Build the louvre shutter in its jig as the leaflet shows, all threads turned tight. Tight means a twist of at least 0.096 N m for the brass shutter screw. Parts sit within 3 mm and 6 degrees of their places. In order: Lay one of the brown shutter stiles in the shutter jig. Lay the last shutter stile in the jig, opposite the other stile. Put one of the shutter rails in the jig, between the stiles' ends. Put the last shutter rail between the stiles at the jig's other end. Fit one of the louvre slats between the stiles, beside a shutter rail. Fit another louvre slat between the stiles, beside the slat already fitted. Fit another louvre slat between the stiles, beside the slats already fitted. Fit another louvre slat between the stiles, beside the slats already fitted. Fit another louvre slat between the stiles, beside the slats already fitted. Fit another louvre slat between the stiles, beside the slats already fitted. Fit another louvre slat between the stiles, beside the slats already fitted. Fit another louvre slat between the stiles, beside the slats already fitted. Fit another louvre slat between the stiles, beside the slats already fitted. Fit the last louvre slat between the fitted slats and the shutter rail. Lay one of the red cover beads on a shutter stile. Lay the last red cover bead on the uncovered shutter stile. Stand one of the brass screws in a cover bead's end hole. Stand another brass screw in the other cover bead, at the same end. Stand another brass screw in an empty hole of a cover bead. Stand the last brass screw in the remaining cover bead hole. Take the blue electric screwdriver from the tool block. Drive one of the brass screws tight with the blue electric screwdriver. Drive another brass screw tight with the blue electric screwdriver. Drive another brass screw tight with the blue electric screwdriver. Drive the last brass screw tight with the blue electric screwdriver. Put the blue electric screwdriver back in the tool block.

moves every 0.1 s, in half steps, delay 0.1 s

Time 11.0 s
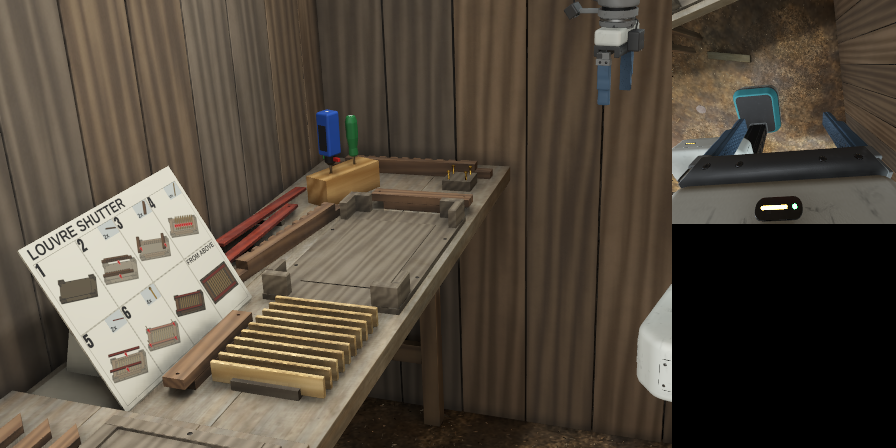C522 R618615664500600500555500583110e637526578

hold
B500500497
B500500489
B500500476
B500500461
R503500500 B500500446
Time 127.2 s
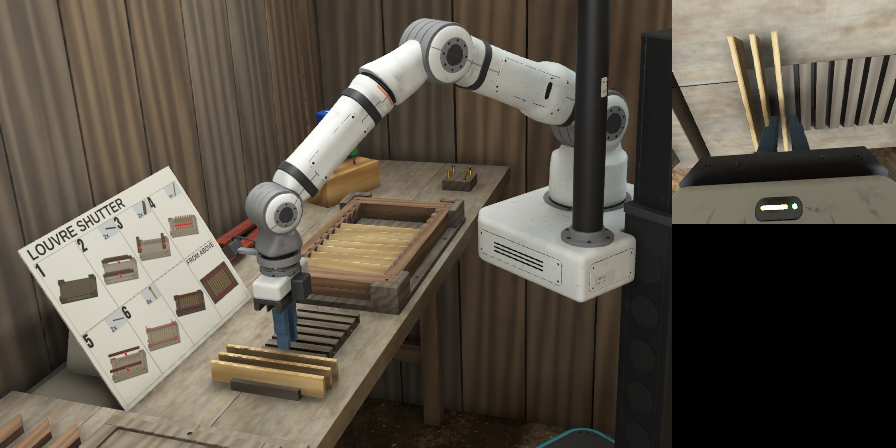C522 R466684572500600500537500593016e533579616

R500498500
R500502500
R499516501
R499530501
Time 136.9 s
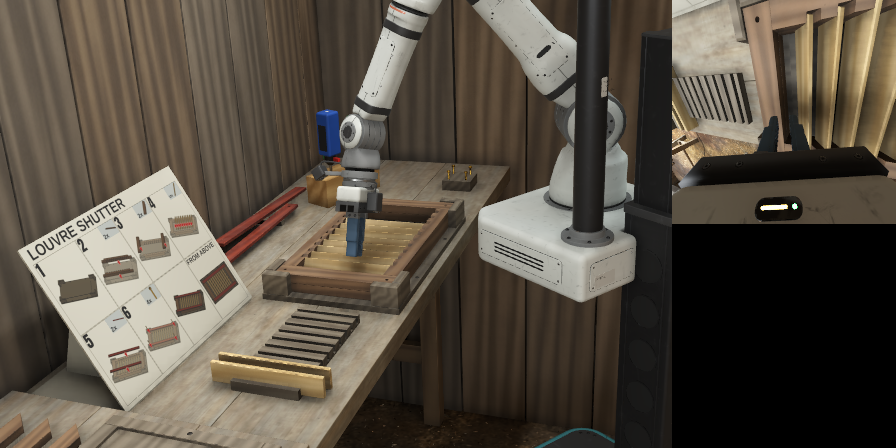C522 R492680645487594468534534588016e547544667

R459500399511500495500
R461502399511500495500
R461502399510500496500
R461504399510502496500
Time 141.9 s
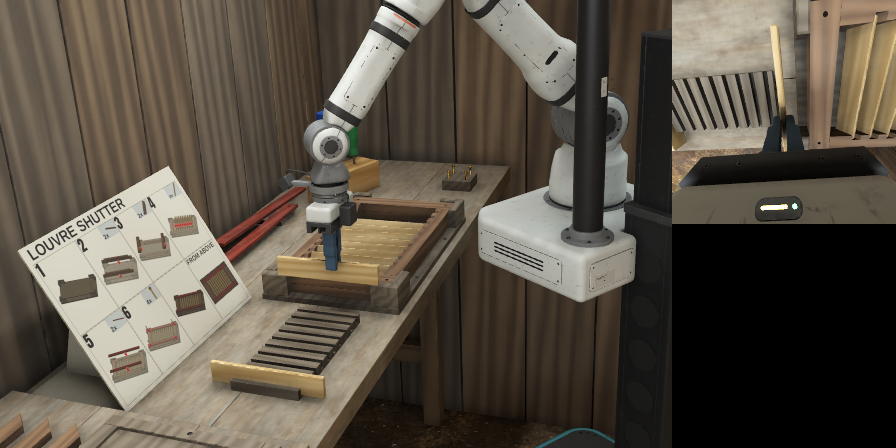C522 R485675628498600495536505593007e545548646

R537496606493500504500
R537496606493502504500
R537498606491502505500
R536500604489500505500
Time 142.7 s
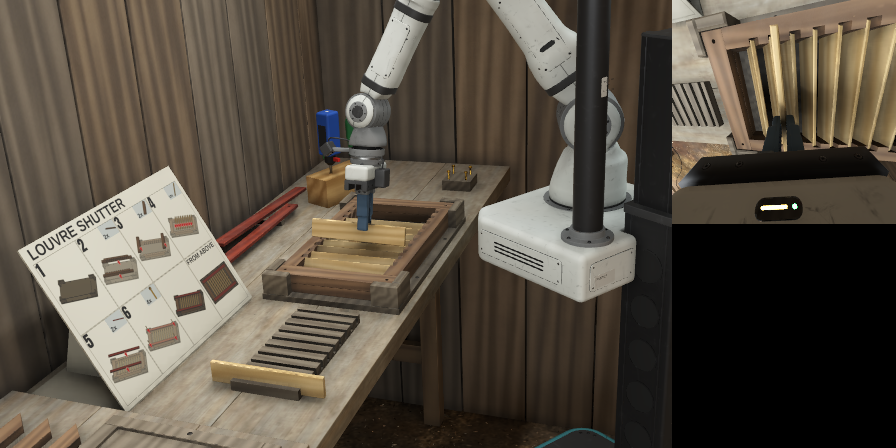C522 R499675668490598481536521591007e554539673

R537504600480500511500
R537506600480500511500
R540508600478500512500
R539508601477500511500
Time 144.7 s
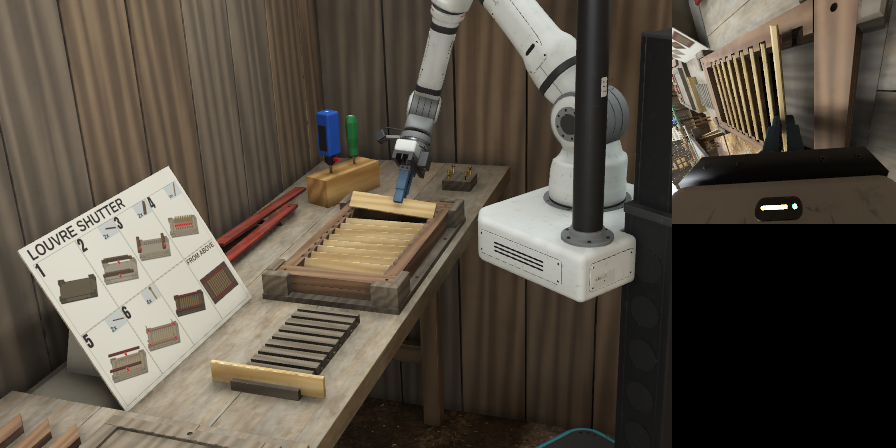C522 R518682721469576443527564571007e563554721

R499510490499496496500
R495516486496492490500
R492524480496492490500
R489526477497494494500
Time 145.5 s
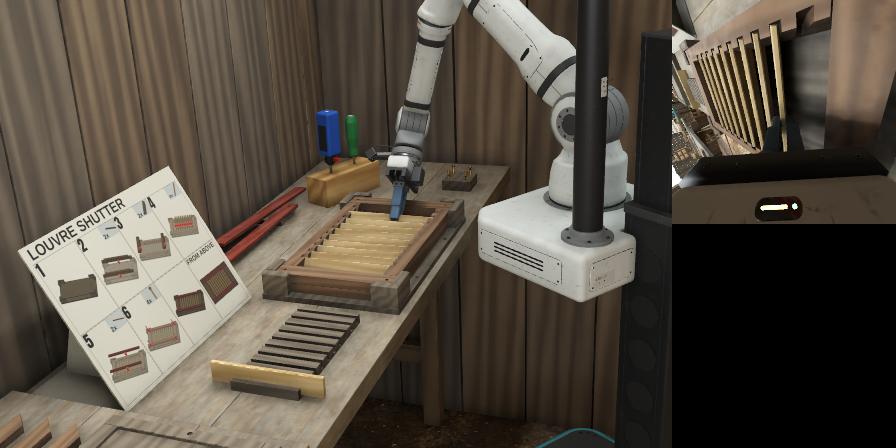C522 R516689715476576440528564571007e556559722

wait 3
R501500499500500500510
R501500499501500499509
hold
R499500499
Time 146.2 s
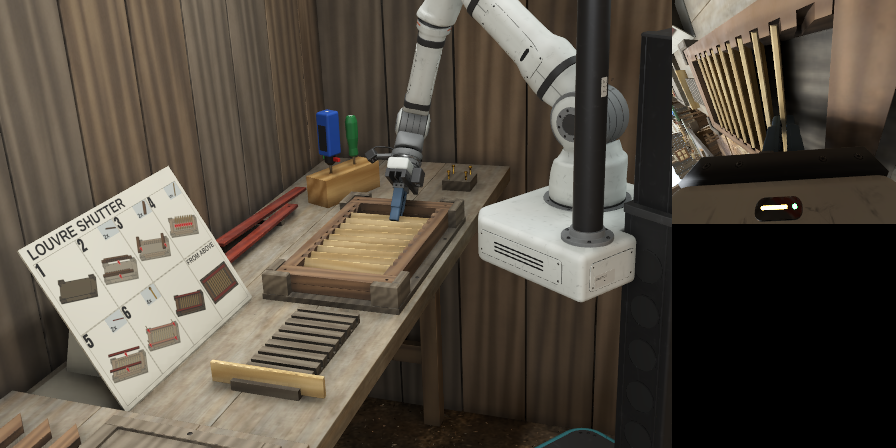C522 R516690715476577441528564572007e556560722

hold
hold
hold
hold
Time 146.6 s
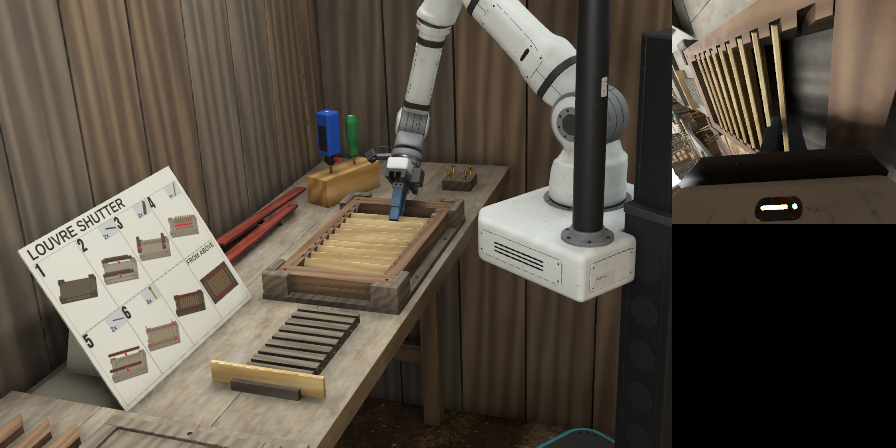C522 R515690714476577441528564572015e556559722

hold
hold
R507478516
R512458527
R508452514503500500500
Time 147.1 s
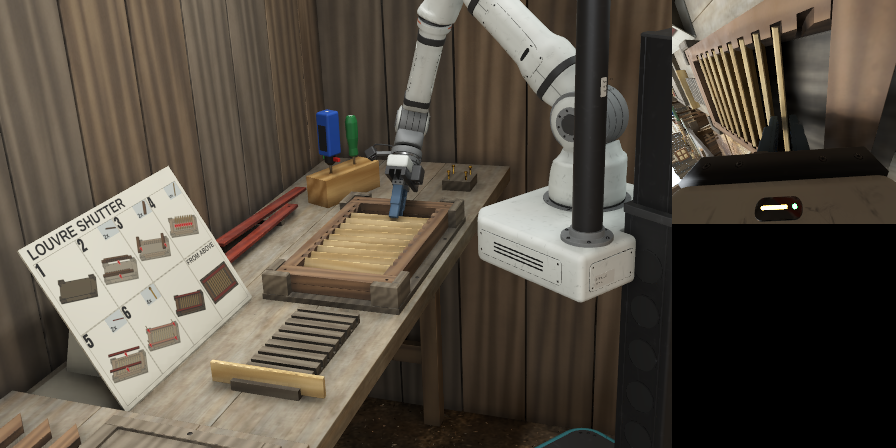C522 R516687716476577441528564572016e556559722

R498462483506500497500
R482476443510500496500
R472488413513500493500
R467496399514500495500
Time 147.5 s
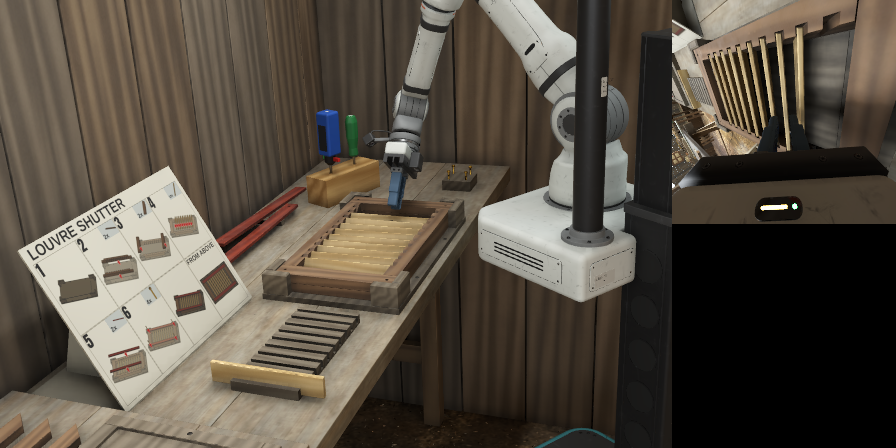C522 R515680710478580445529560575016e559551715

R466498394514500495500
R467498396514500495500
R466498394513500493500
R464498396511500495500
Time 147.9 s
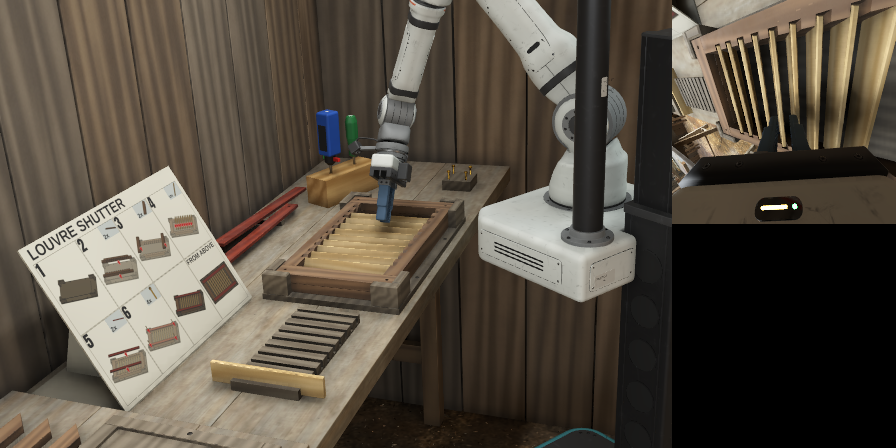C522 R509680692481586453531551580016e554546698

R463500397513500496500
R463500397513500496500
R463500394510500496500
R461498396510500496500
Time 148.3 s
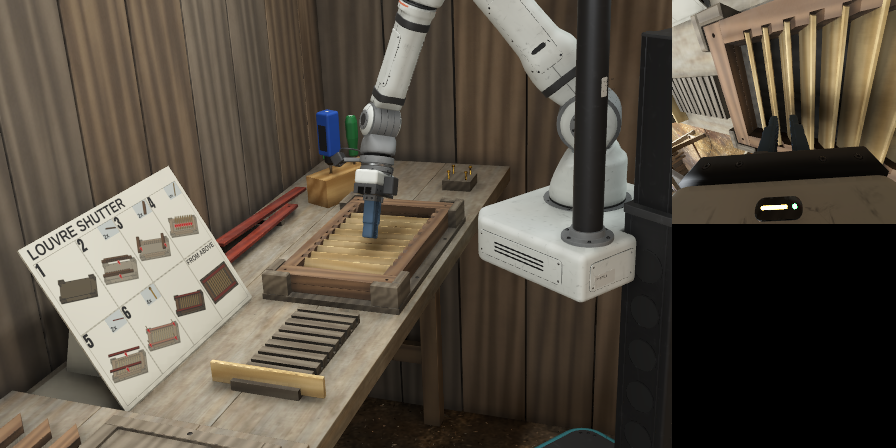C522 R500680667485591462533541585016e550543682

R461500399510500496500
R460500397509500497500
R460500397509500497500
R460500397509500497500
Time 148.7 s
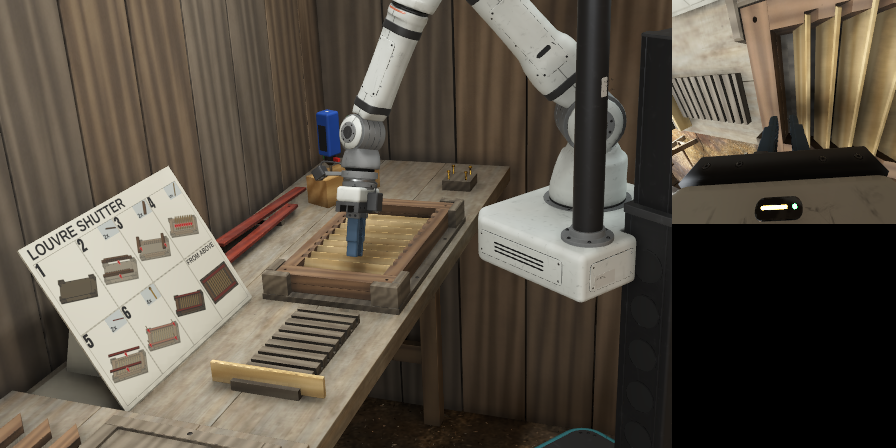C522 R492680646487594468534534588016e547544667

R460500397509500497500
R460502397507500496500
R460502397509500495500
R460502397510500496500
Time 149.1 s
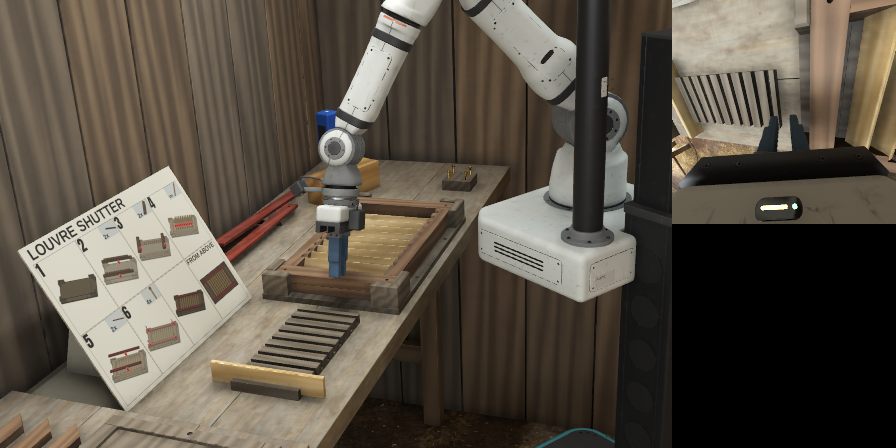C522 R484681624490596475535527590016e544548653

R460502397510500496500
R461502396510500496500
R460504397510502496500
R460504397511502497500
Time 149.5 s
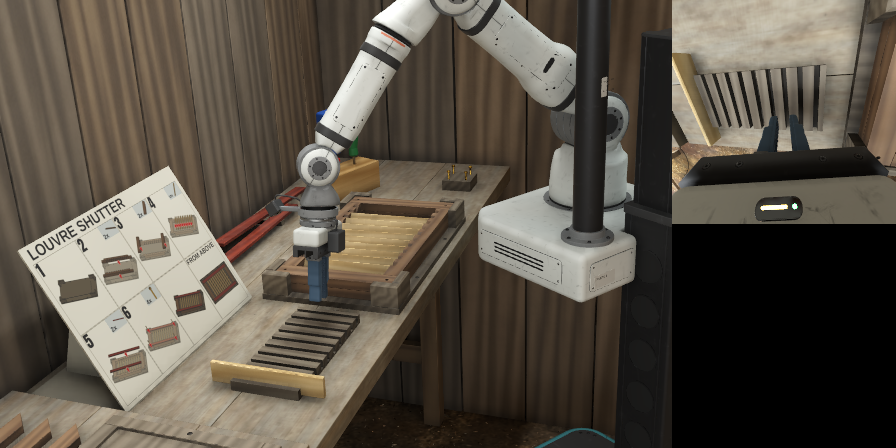C522 R476681603494598483535519592016e540555639

R460504397511500497500
R461502396511500495500
R463504397511500495500
R461504399510500496500
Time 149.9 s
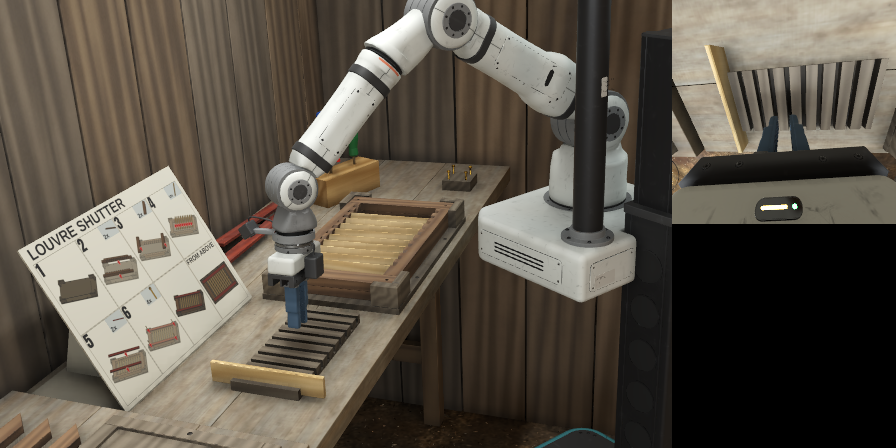C522 R469682581497600491536509593016e536566626

R461504401510500496500
R467502416510500496500
R476502434507500499500
R488500464503500500500
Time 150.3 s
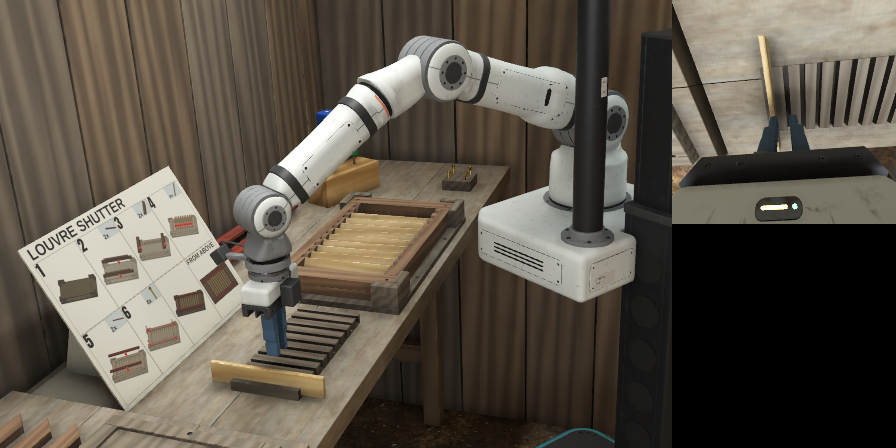C522 R462683564500600498536501593016e532584613

R495498489
hold
hold
R500516500
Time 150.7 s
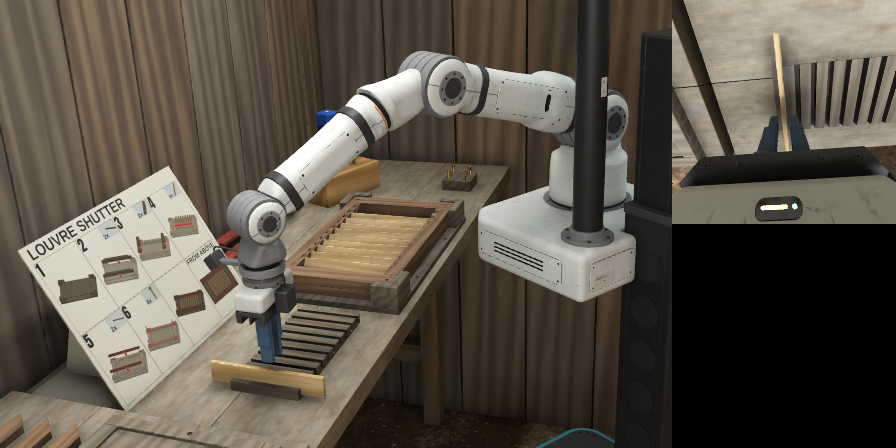C522 R461683560500600500536500593016e531590610

R500532500
R500540500
R500532500
R500518500
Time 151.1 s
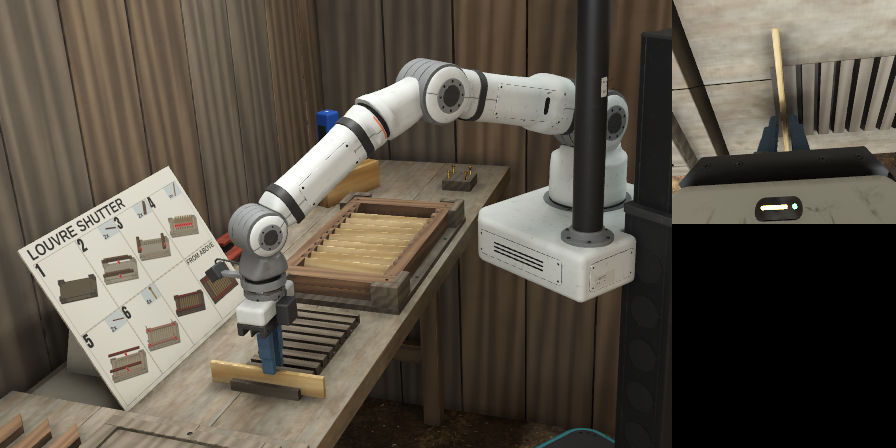C522 R461688560500600500536500593016e530593610

hold
hold
R500500500500500500484
hold
hold
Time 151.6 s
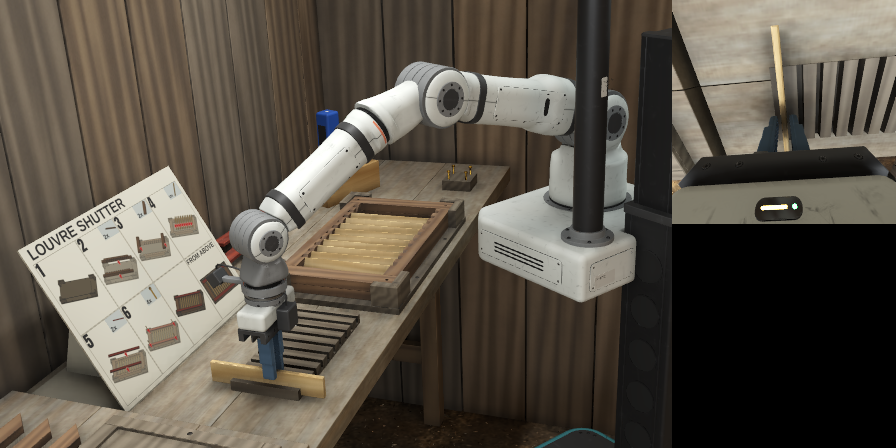C522 R461690560500600500536500593015e530594610

hold
hold
hold
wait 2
R500472500
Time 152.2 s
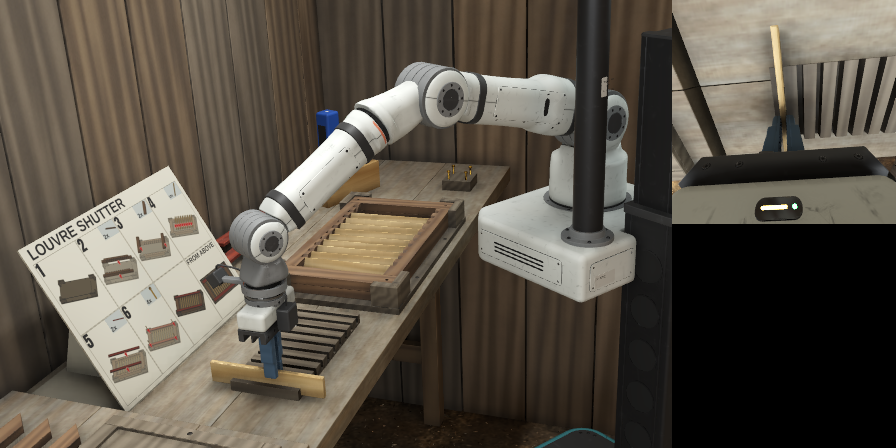C522 R460691560500600500536500593007e530594610

R501444501
R504424507
R508430520499500501500
R520448550497500503500
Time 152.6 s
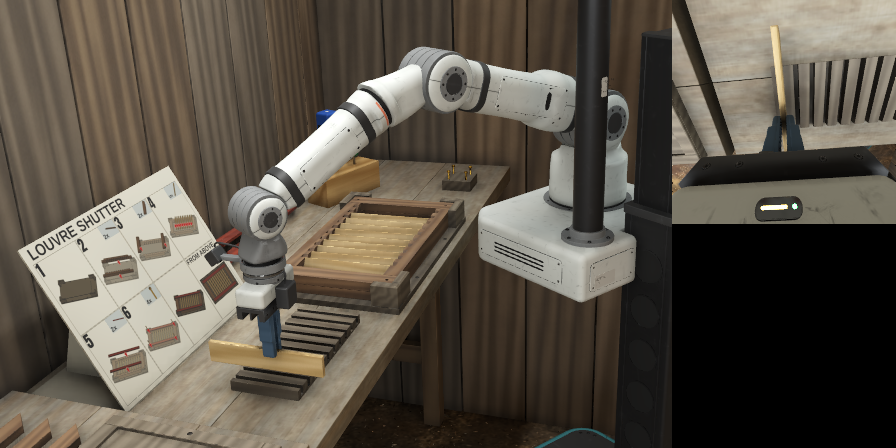C522 R461681560500600500536500593007e531589611

R533468581494500503500
R543484600494500503500
R544494604494500503500
R544500607494500503500
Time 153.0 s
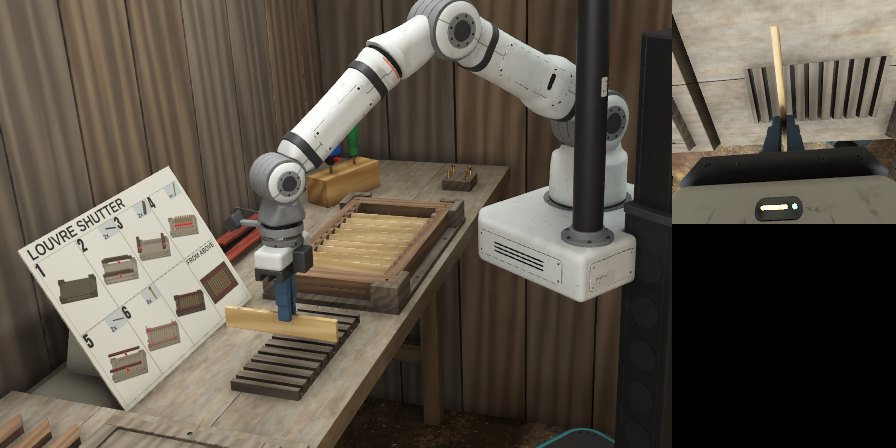C522 R468674577497600496536505593007e536570620

R544500607494500503500
R544500607496500501500
R543500606496500501500
R541500607496500501500
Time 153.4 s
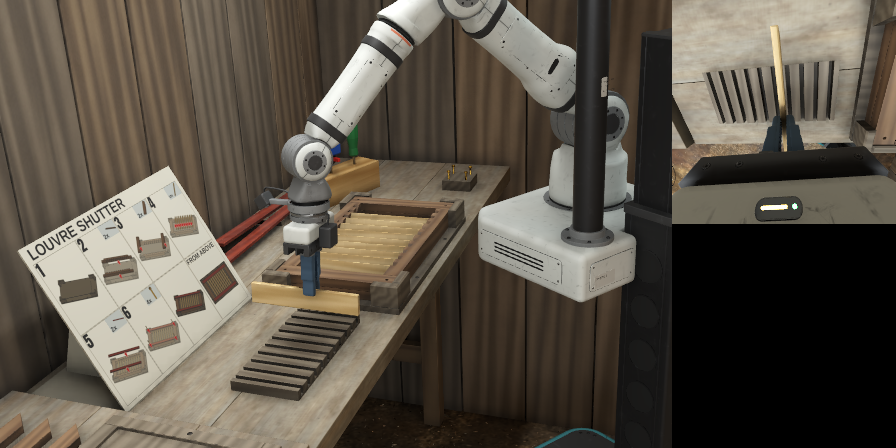C522 R475674597495600492536510593007e542555633

R543498609496500501500
R543498606496502501500
R541498607496502501500
R540498608497500503500
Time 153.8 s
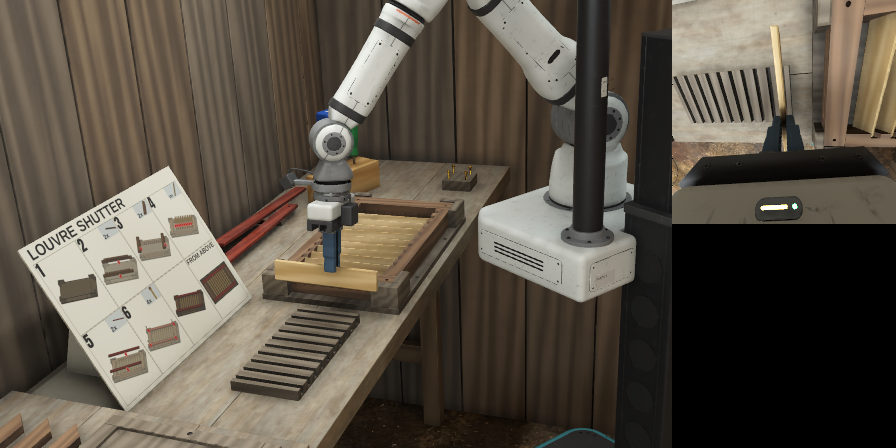C522 R485674621494599487537514592007e547547645

R540498608497500503500
R538498607
R537498608499500501500
R536498610
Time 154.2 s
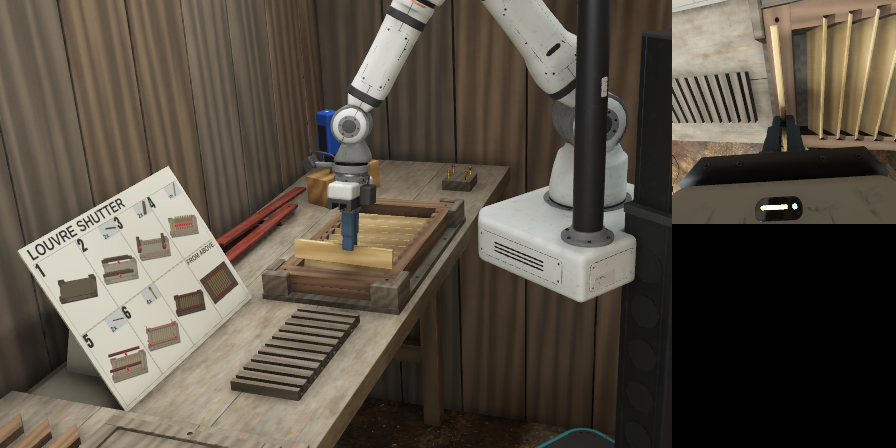C522 R493673644492599485536517592007e552541658

R536498610497500500500
R536498610496500501500
R537500608494500503500
R536502607493500504500
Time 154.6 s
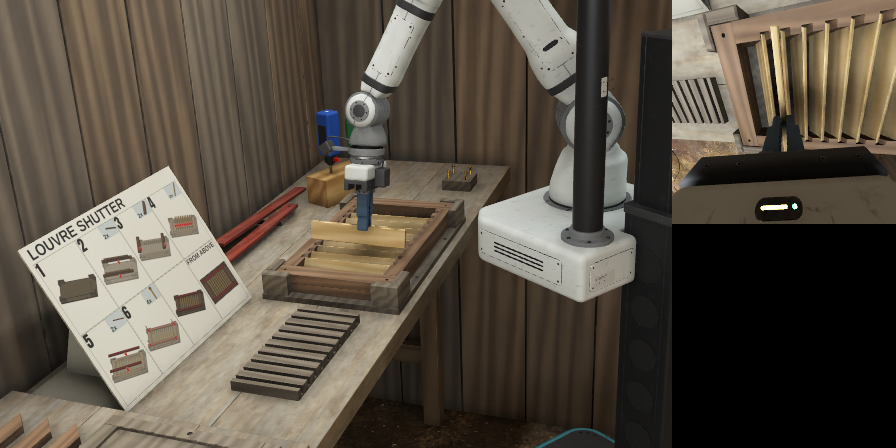C522 R500673667490598482536520591007e556538670

R537504606489500505500
R537506606486500508500
R537506606484500510500
R536506604481500509500
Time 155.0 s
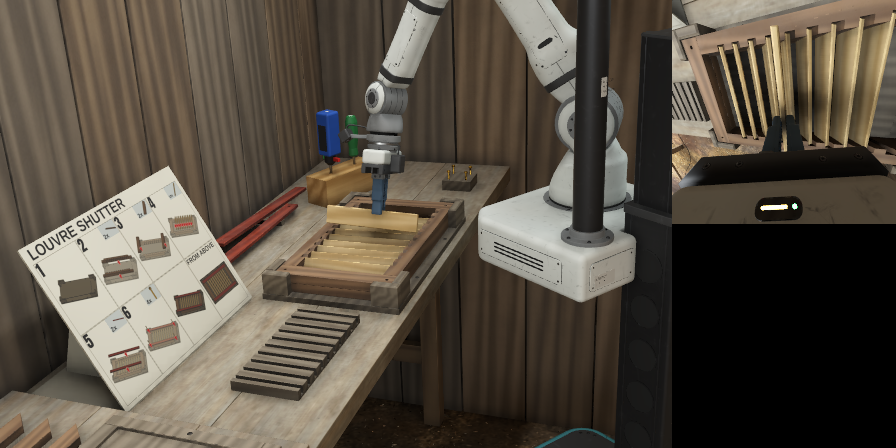C522 R507674689486595473535530589007e560538684

R536508604481500509500
R537510603480502511500
R539510601477502511500
R537510600474500514500
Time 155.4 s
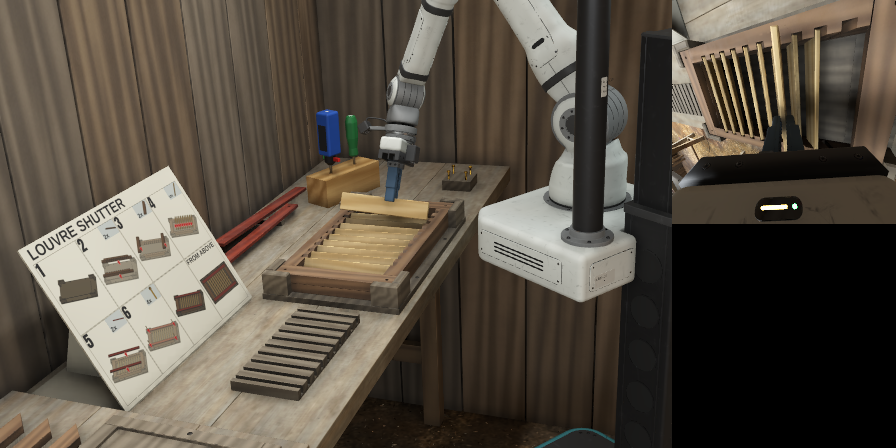C522 R515675710478589460533546583007e563542701

R536510598474500514500
R532508583477500511500
R525506561483500508500
R513502534490500504500
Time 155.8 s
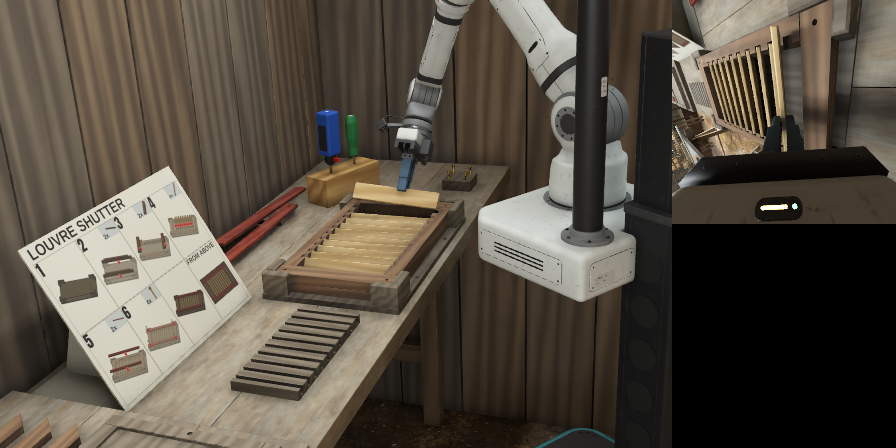C522 R521677729471578445528562573007e567551720

hold
R500500500
hold
hold
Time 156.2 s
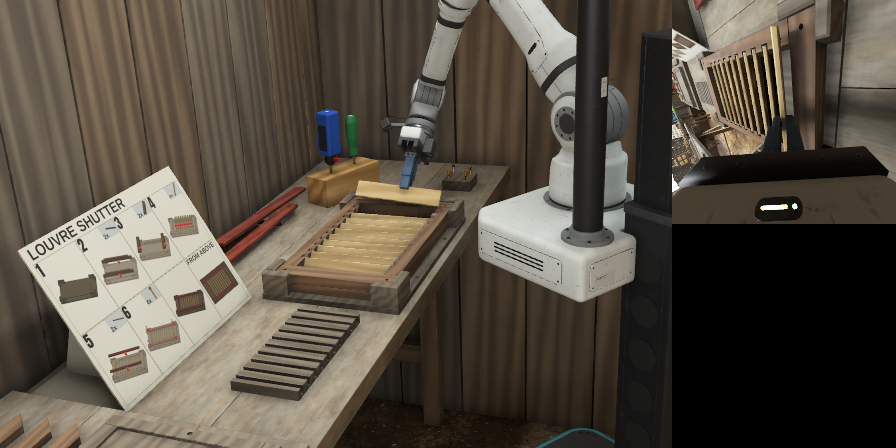C522 R522677732470576443528564571007e568554725

hold
R497506494501502501500
R496514490
R495518486500502503500
R498516486
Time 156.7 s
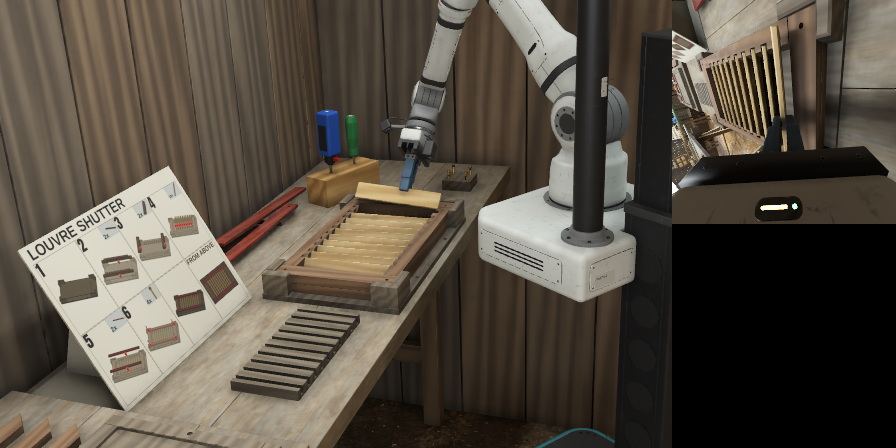C522 R522679731469577443528564572007e567554725

R500512489
R502508490
R497510491499496496500
R495514489497492491500
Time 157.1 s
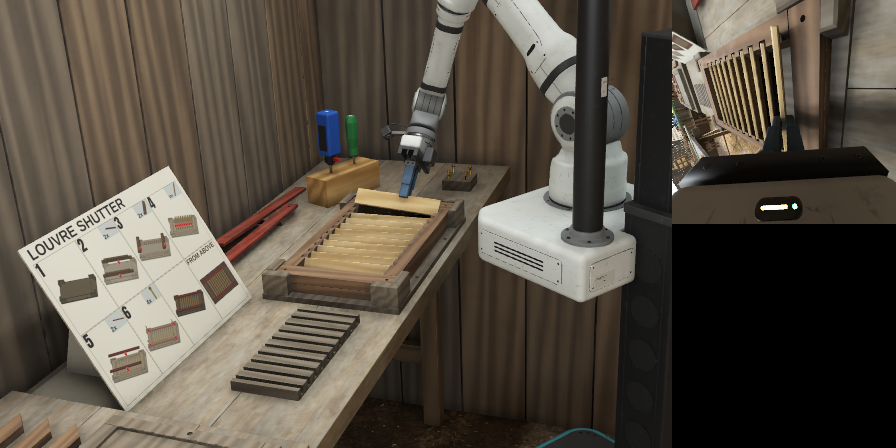C522 R522682728468576443528565571007e566555725

R491522481497490491500
R489526477499492493500
R489526480
R492522483
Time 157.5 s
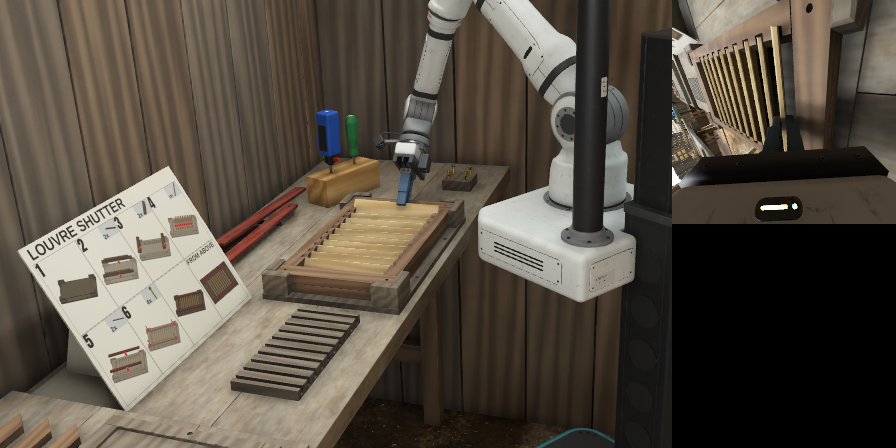C522 R520686725476577441527564572007e561559725

R496512490
R499504496
hold
hold
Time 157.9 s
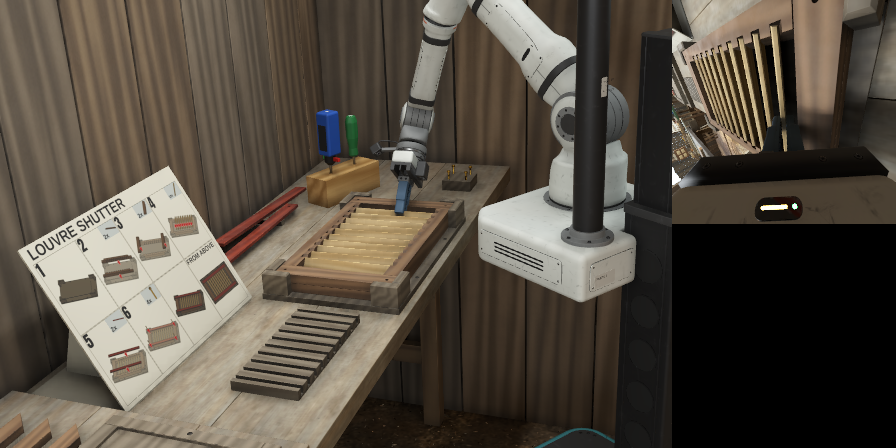C522 R519689723476577440527564572007e559560726

R500498497500500500510
R499498496500500500505
hold
hold
hold
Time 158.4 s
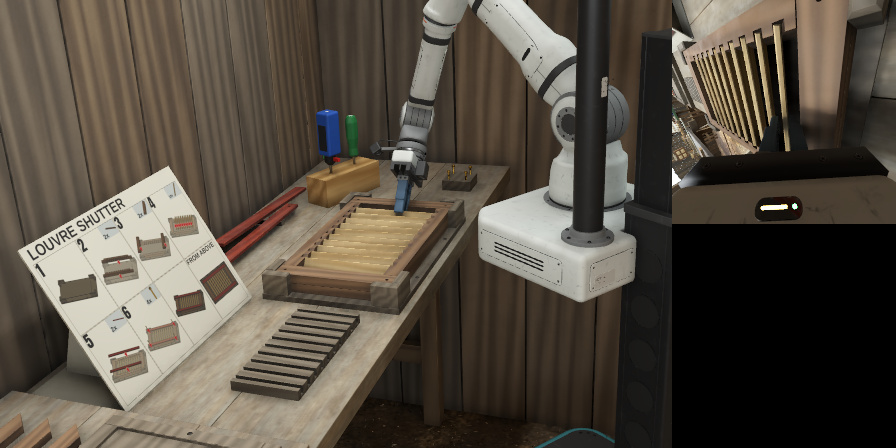C522 R519688722476577441528564572012e559560725

hold
hold
hold
R507478516
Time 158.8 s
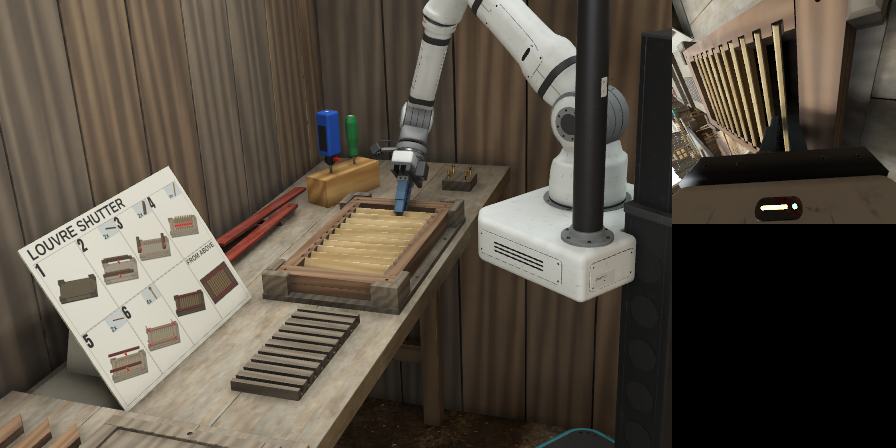C522 R519689722476577440528564572012e559560725

R511458531
R512446538500502497500
R502452531500506494525
R477464514503512489500
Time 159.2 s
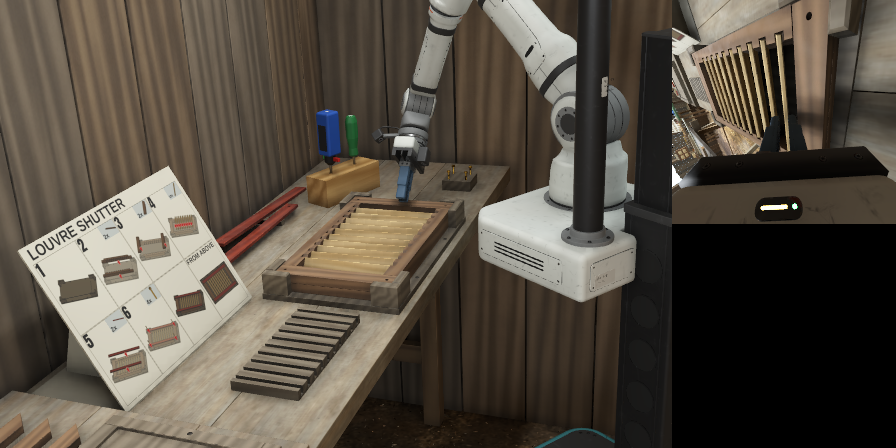C522 R520682727476577441528564572012e563557725

R455480493503518483500
R436492476505524479500
R426502469506528478500
R424504464508530476500
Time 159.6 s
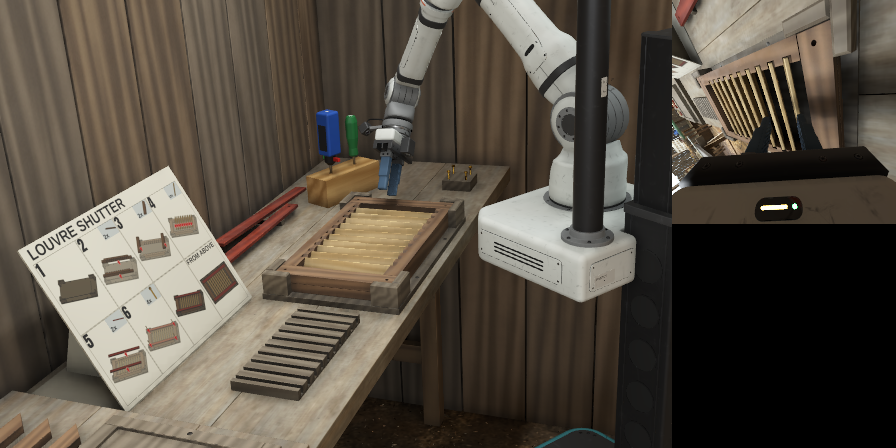C522 R510677726479582446546557568037e561553719

R424504464508530476500
R424502464508530479500
R424502464508530479500
R424502464509532480500
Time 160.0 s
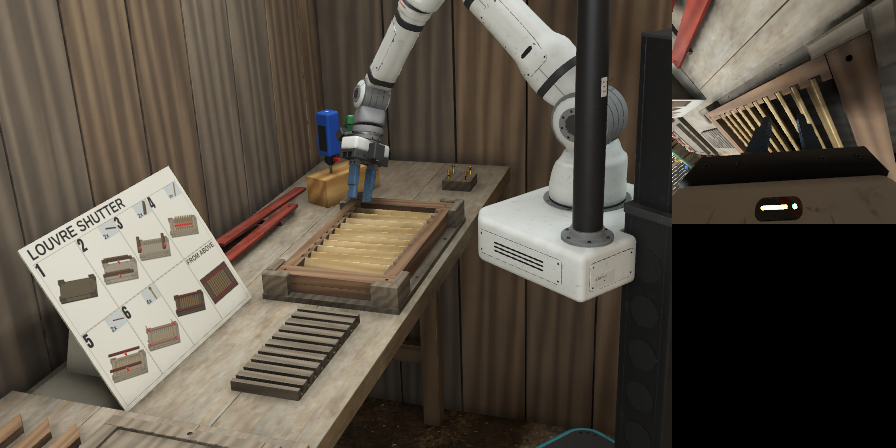C522 R495678719482588455568544558037e552554710

R423504466509532480500
R423504466508532482500
R423504466509532483500
R424502464510534485500
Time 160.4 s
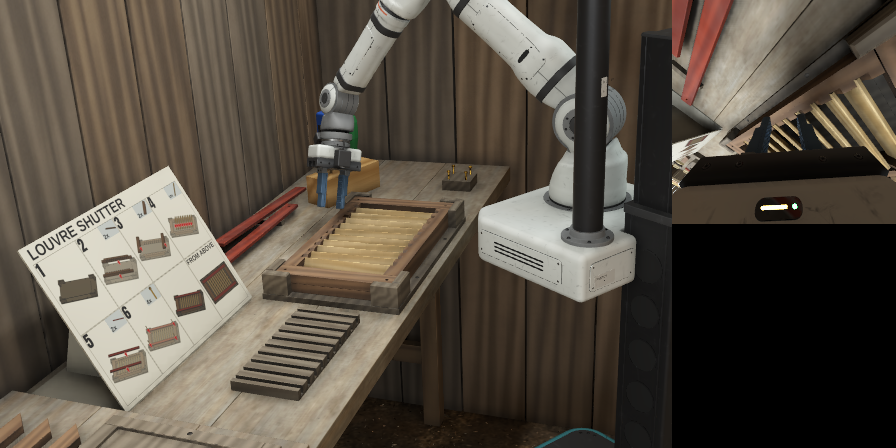C522 R479678711486592464585530544037e544556703

R424502464510534485500
R426502466510534485500
R424504467510534485500
R423502466512534486500
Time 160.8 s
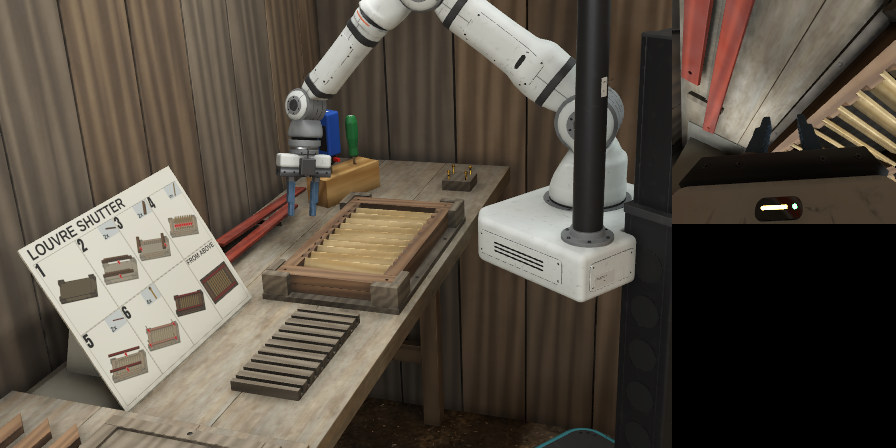C522 R463679704490596474596517524037e536561695

R424502464510534488500
R424502464512536489500
R424502467512536489500
R423502466513536490500
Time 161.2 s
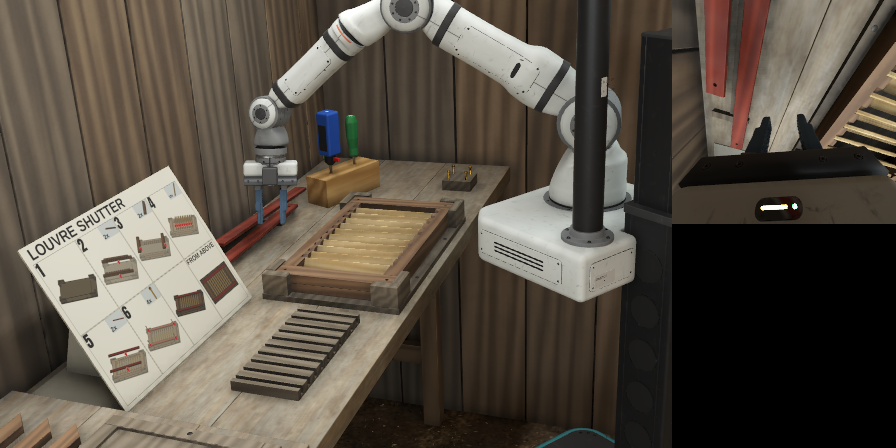C522 R448680697494599484600506500037e527569688

R426502466513534490500
R424502464513534493500
R426502466513534493500
R437502472511530495500
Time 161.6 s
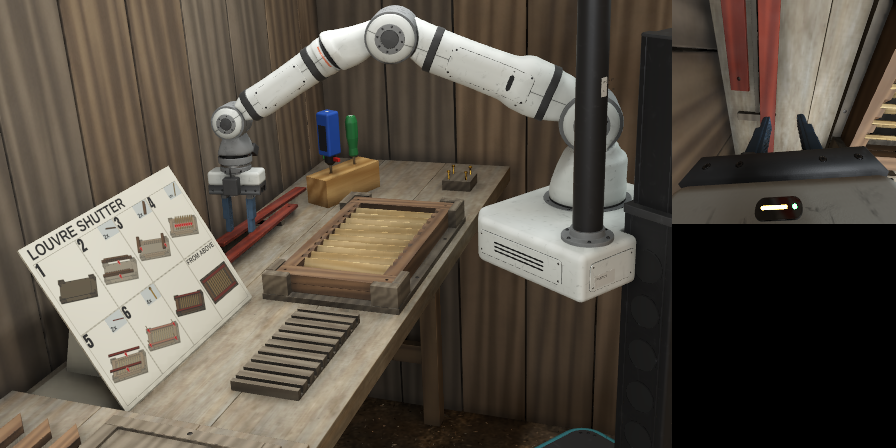C522 R434680690498600493598501480037e518581681

R452502479509522497500
R475500488506512500500
hold
hold
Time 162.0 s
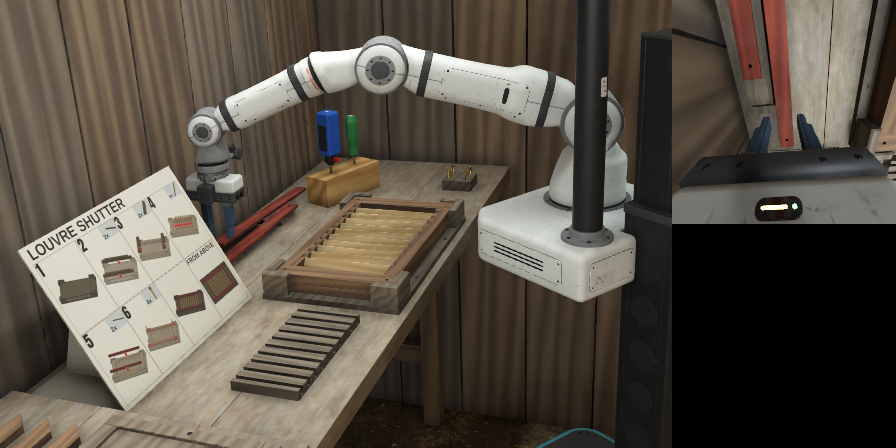C522 R424680686500600500593500464037e513594676

hold
R509506524
R520514550
R528520573
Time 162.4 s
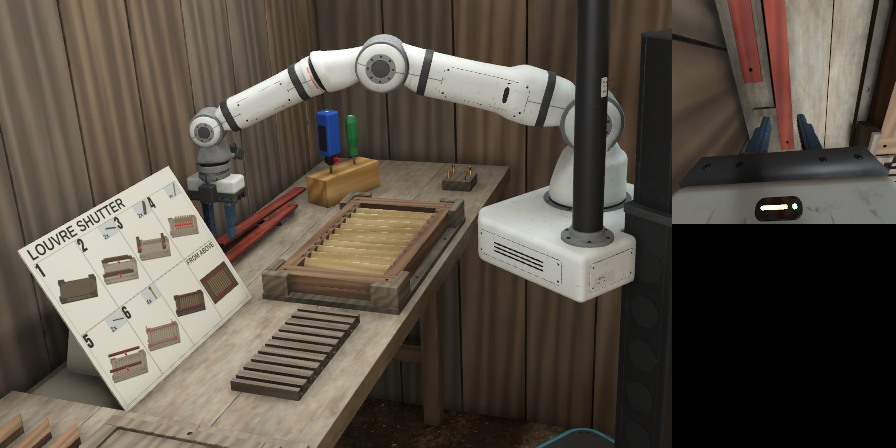C522 R425681688500600500593500464037e513594677

R532522580
R535524586
R536526584
R531530573
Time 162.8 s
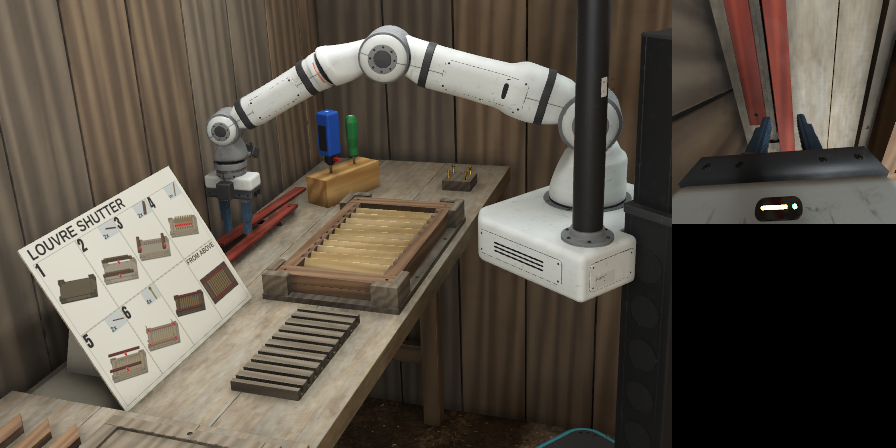C522 R432686705500600500593500464037e515591685

R523534556
R513538531
R505538511
R500524500500500500500
